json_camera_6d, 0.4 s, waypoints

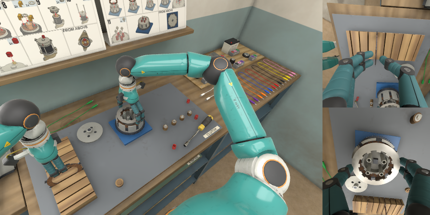R -136 23 754, -8 68 73, 76 51 -40, 103, tips 0 -61 145, 12 58 146, -12 59 147. L -323 178 540, -9 69 72, -61 -61 50, 13, tips 0 16 146, 12 -15 147, -12 -14 146. Base. Camera 692, 9 -68 -73
{"right": {"position": [-0.136, 0.023, 0.754], "rotation": [0.645, -0.519, 0.561, 0.760, 0.514, -0.398], "gripper": 0.103, "thumb": [0.000, -0.061, 0.145], "index": [0.012, 0.058, 0.146], "middle": [-0.012, 0.059, 0.147]}, "left": {"position": [-0.323, 0.178, 0.540], "rotation": [-0.785, 0.399, -0.474, -0.613, -0.609, 0.503], "gripper": 0.013, "thumb": [0.000, 0.016, 0.146], "index": [0.012, -0.015, 0.147], "middle": [-0.012, -0.014, 0.146]}, "base": [0.000, 0.000, 0.000]}

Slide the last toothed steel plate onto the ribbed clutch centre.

{"right": {"position": [-0.136, 0.024, 0.758], "rotation": [0.632, -0.528, 0.568, 0.769, 0.519, -0.374], "gripper": 0.088, "thumb": [0.000, -0.057, 0.146], "index": [0.012, 0.056, 0.147], "middle": [-0.012, 0.056, 0.147]}, "left": {"position": [-0.324, 0.188, 0.551], "rotation": [-0.785, 0.393, -0.479, -0.613, -0.611, 0.501], "gripper": 0.013, "thumb": [0.000, 0.015, 0.146], "index": [0.012, -0.015, 0.147], "middle": [-0.012, -0.015, 0.146]}, "base": [0.000, 0.000, 0.000]}
